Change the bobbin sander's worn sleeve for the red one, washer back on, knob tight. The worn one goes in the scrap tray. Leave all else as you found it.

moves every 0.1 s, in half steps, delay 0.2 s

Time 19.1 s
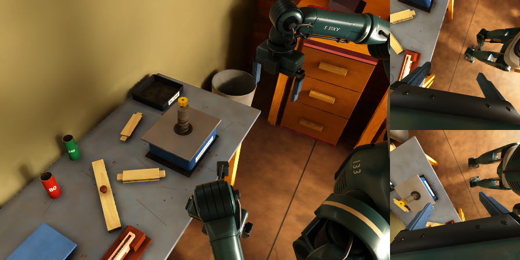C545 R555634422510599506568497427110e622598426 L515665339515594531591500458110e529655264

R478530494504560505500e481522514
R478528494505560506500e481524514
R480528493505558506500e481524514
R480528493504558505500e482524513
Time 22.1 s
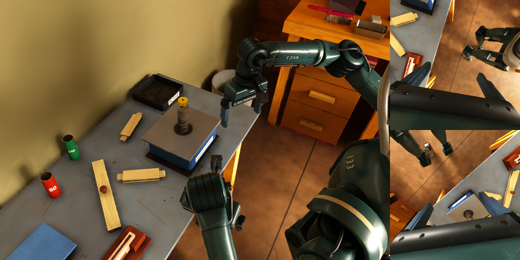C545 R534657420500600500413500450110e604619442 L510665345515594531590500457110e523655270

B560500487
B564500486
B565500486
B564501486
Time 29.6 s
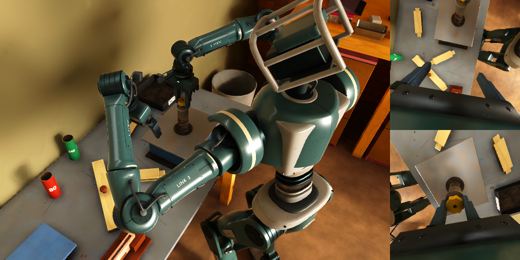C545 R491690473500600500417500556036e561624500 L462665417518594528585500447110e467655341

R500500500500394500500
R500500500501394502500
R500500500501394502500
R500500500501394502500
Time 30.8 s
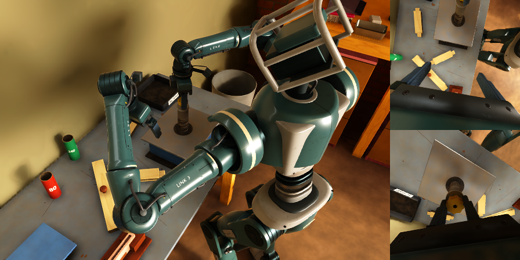C545 R492690473500600500527500404036e559637506 L462665417518594528585500447110e467655341

R499500498501394502500
R499500498501394502500
R499500498501392502500
R499500498501392502500
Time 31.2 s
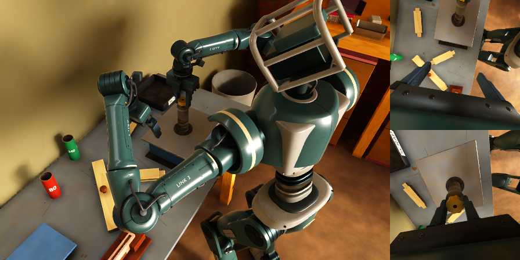C545 R492689473501600500588499453036e558640506 L462665417518594528585500447110e467655341

R499500498501394502500
R499500498501394502500
R501500497498394501500
R501500497498394501500
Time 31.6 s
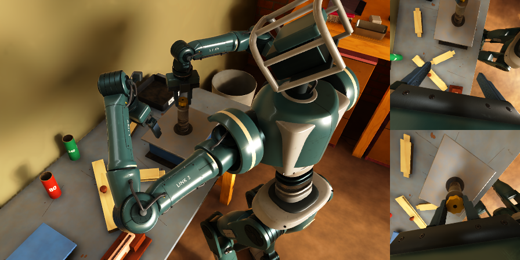C545 R491689473500600500595499532036e558642506 L462665417518594528585500447110e467655341

R501500497500394500500
R502500499500394500500
R502500499498394501500
R502500499500404500500
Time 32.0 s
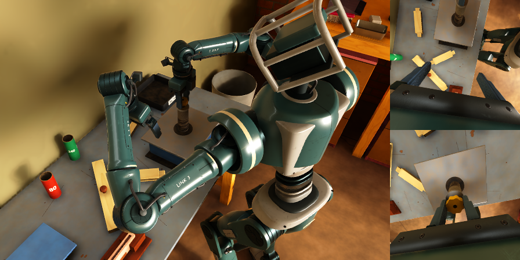C545 R491689473500600500542500591036e558644507 L462665417518594528585500447110e467655341

R502500499500416500500
R504500498500440500500e494532501
R504500498500472500500
hold
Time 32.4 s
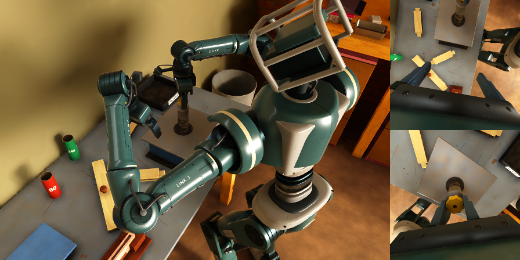C545 R491689473500600500471500596036e557645507 L462665417518594528585500447110e467655341

hold
hold
R504500498500500500510
hold
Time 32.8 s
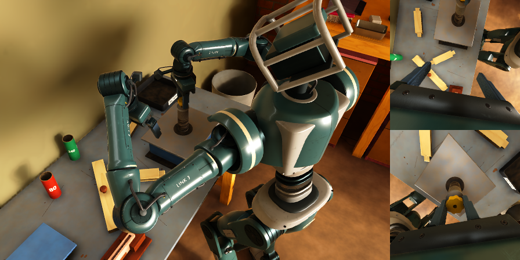C545 R491689473500600500459500591036e557649507 L462665417518594528585500447110e467655341

hold
hold
R498502501500518500500
R500500500500558500500e508480503
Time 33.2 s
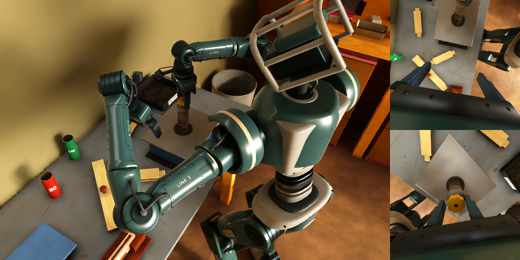C545 R492689472500600500458500591046e557649507 L462665417518594528585500447110e467655341

R500500500498592501500
R501500502498604501500
R501500502500604500500
R500500500500604500500
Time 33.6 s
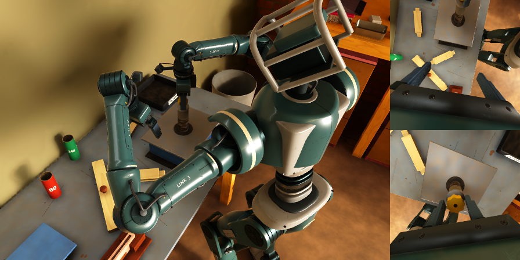C545 R492689472499600500497500600046e558646507 L462665417518594528585500447110e467655341

R499500498498604501500
R500500500498604501500
R500500500499606498500
R500500500499606498500
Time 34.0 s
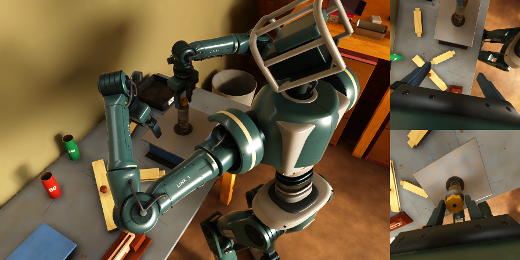C545 R492689473499600500576501565046e558645507 L462665417518594528585500447110e467655341

R500500500500604500500
R500500500500604500500
R500500500498606501500
R500500500498606501500
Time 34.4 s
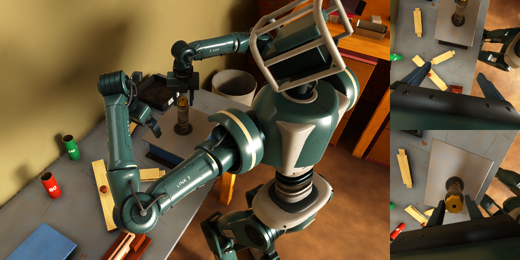C545 R492690473500600500599500490046e558643507 L462665417518594528585500447110e467655341

R500498500500604500500
R500498500500604500500
R500500500500604500500
R500500500500604500500
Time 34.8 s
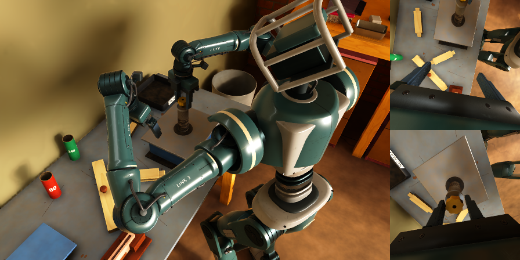C545 R492689473500600500562500421046e558641507 L462665417518594528585500447110e467655341

R500500500500606500500
R500500500500606500500
R500500500498604501500
R500500500498604501500
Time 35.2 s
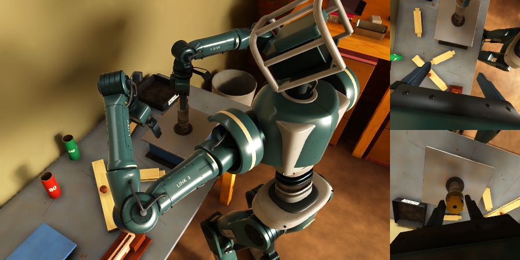C545 R492689473500600500496500400046e559639506 L462665417518594528585500447110e467655341

R500500500500604500500
R500500500500604500500
R500500500500606500500
R500500500500606500500
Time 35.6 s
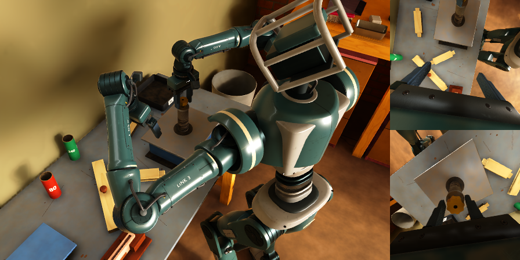C545 R492689473500600500419500441046e559636506 L462665417518594528585500447110e467655341

R500500500498604501500
R500498500498604501500
R500500500499604498500
R499500498499604498500
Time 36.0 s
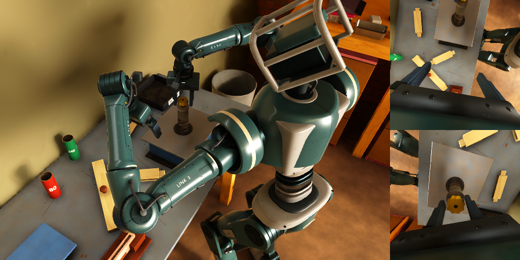C545 R492689473499600500401499517046e560633505 L462665417518594528585500447110e467655341

R500500500500588500500
R500500500500548500500
hold
hold
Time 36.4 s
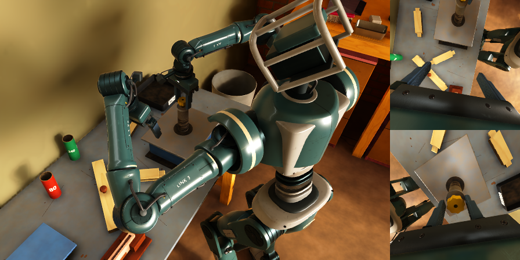C545 R492689473500600500435500576046e560629503 L462665417518594528585500447110e467655341

R500500500500500500460
R500500500501500502460
R500500500501500502460
R502500499500498500490
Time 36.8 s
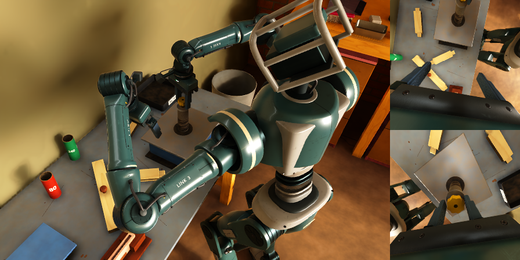C545 R492689473500600500437500578039e560629503 L462665417518594528585500447110e467655341

R502500499500496500490
R502500499500464500490
R502500499500422500500
R502500499500400500500
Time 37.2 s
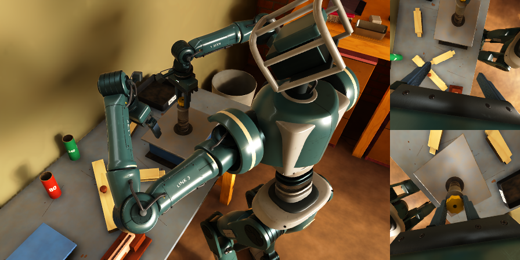C545 R491689473500600500433499575036e560629503 L462665417518594528585500447110e467655341

R502500499500394500500
R502500499500392500500
R502500499502394499500
R502500499502394499500
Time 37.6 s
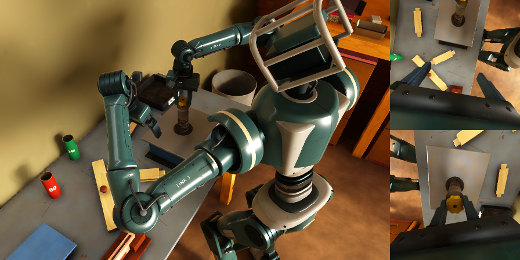C545 R491689473500600500400500510036e560632505 L462665417518594528585500447110e467655341

R502500499502394499500
R502500499502394499500
R502500499503394501500
R502500499503394501500
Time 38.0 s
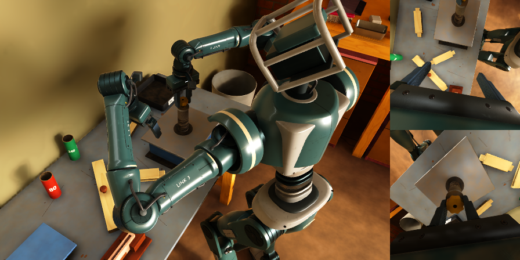C545 R491689473500600499424500435036e559636506 L462665417518594528585500447110e467655341

R502500499503394501500
R502500499503394501500
R502500499503396501500
R502500499503396501500
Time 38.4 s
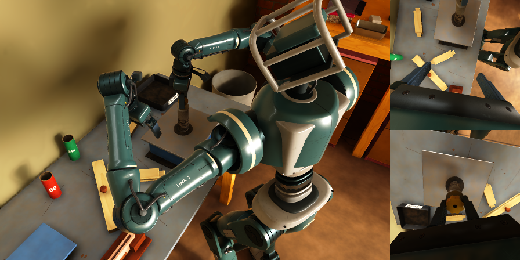C545 R491689473500600499494499400036e559639506 L462665417518594528585500447110e467655341

R502500499503394501500
R500500500501394502500
R500500500501394502500
R500500500502394504500
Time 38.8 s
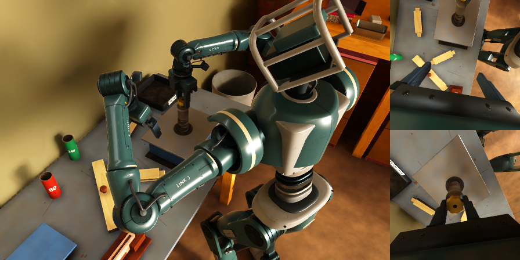C545 R492689473501600499568499426036e558641507 L462665417518594528585500447110e467655341

R500500500502394504500
R500500500501396502500
R500500500501396502500
R500500500499394503500
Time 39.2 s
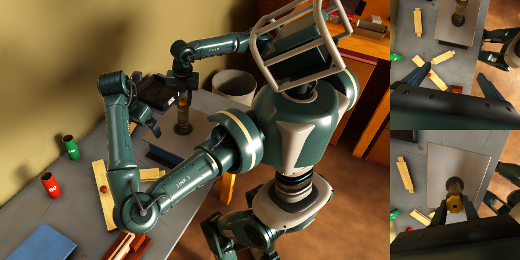C545 R491689473501600500600499498036e558643507 L462665417518594528585500447110e467655341

R500500500499394503500
R500500500499396503500
R500500500499396503500
R500500500498394501500
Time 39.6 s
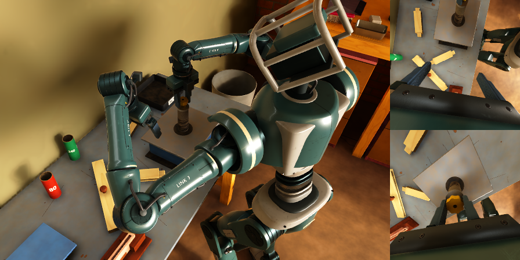C545 R491689473501600500571499571036e557644507 L462665417518594528585500447110e467655341

R501500502498394501500
R501500502498396501500
R501500502500400500500
R502500504498434501500
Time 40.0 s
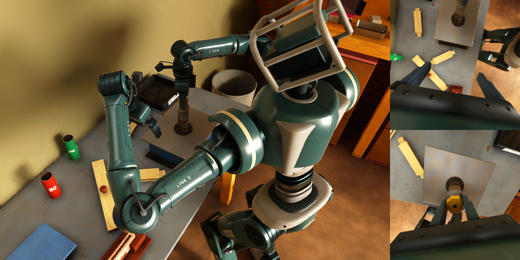C545 R491689473500600500498500600036e557646507 L462665417518594528585500447110e467655341

R502500504498474501500
hold
hold
R502500504500502500510
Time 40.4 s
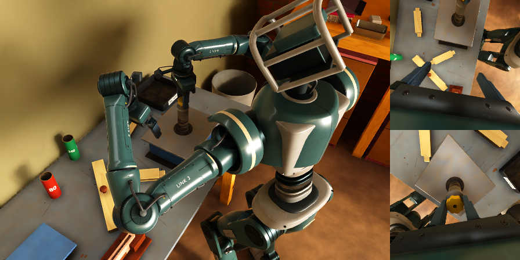C545 R491689473500600500459500591036e557646507 L462665417518594529585500447110e467655341

hold
hold
hold
R499500498498504501500
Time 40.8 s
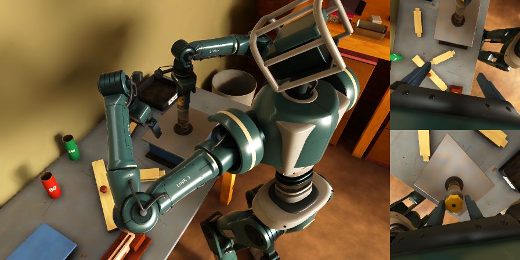C545 R492689474500600500459499591046e558646507 L462665417518594528585500447110e467655341

R498500496500534500500
R499500498500576500500
R499500498500598500500
R500500500497604499500
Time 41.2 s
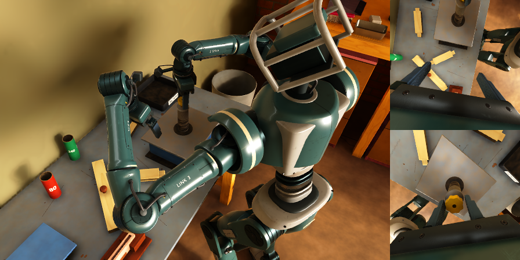C545 R491689473500600500478500597046e557646507 L462665417518594528585500447110e467655341

R500500500498606501500
R501500502500606500500
R500500500500604500500e500502500
R500500500500604500500
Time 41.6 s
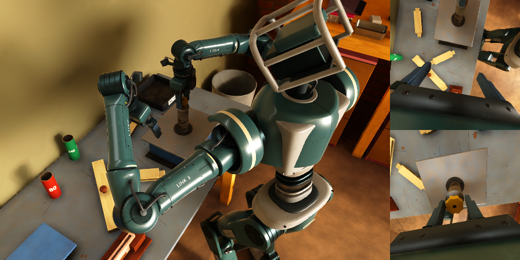C545 R491689473499600500554500584046e558645507 L462665417518594528585500447110e467655341

R499500498498604501500
R500500500498604501500
R500500500500606500500
R500500500500606500500
